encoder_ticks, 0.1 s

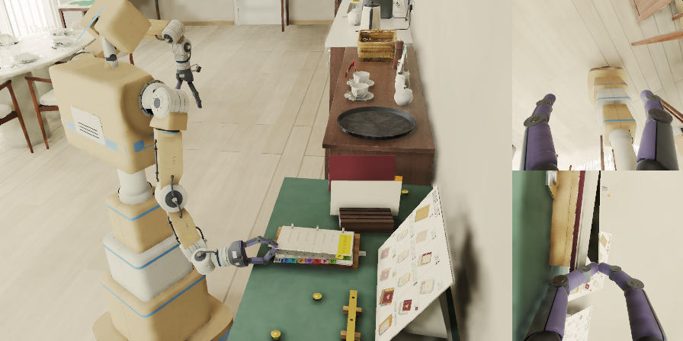R joints -21 6 27 36 65 61 63, 95 -619 61, 66 -73 19, -1 25 97, 0, tips 0 -6 145, 0 7 147. L joints 116 8 -103 88 -82 26 -101, 394 111 304, 0 0 -100, 0 -100 0, 126, tips 0 75 146, 0 -74 147. Torso joints 584. Base. Camera -790 -1430 1007, 63 61 -48, 68 -73 -6
1813,2111,2351,2459,2786,2740,2762,0,0,-6,145,0,7,147,3367,2135,876,3048,1119,2339,902,126,0,75,146,0,-74,147,584,0,0,2048

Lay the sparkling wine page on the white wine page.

1815,2111,2372,2450,2773,2758,2760,1,0,-9,145,0,10,147,3367,2135,876,3048,1119,2339,902,126,0,75,146,0,-74,147,584,0,0,2048
